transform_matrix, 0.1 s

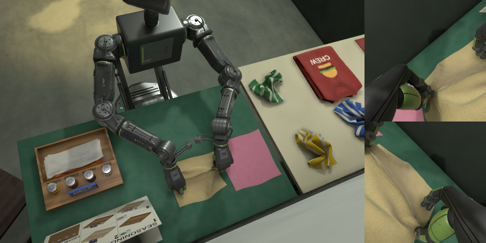R 683 -121 18, -1 -1 -100, 99 12 -1, 45, tips 15 17 124, 24 76 126, 6 76 125, -10 41 66, -21 39 60. L 690 60 73, 1 -1 -100, -100 8 -1, 0, tips 16 -49 122, 26 -48 125, 6 -48 123, -10 -43 56, -22 -42 51. Base. Camera 899 -332 1216, -36 27 -89, 39 91 11
right matrix: -0.116 0.993 -0.012 0.683 0.993 0.116 -0.008 -0.121 -0.007 -0.013 -1.000 0.018; gripper: 0.045; thumb: 0.015 0.017 0.124; index: 0.024 0.076 0.126; middle: 0.006 0.076 0.125; ring: -0.010 0.041 0.066; little: -0.021 0.039 0.060
left matrix: -0.084 -0.996 0.009 0.690 -0.996 0.083 -0.014 0.060 0.014 -0.010 -1.000 0.073; gripper: 0.000; thumb: 0.016 -0.049 0.122; index: 0.026 -0.048 0.125; middle: 0.006 -0.048 0.123; ring: -0.010 -0.043 0.056; little: -0.022 -0.042 0.051
base: 0.000 0.000 0.000

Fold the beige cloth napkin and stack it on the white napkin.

right matrix: -0.116 0.993 -0.012 0.683 0.993 0.116 -0.008 -0.121 -0.007 -0.013 -1.000 0.010; ring: -0.010 0.041 0.065; little: -0.021 0.039 0.059
left matrix: -0.084 -0.996 0.009 0.689 -0.996 0.083 -0.014 0.060 0.014 -0.010 -1.000 0.073; thumb: 0.017 -0.060 0.117; index: 0.020 -0.037 0.121; middle: 0.006 -0.044 0.120; little: -0.021 -0.041 0.051
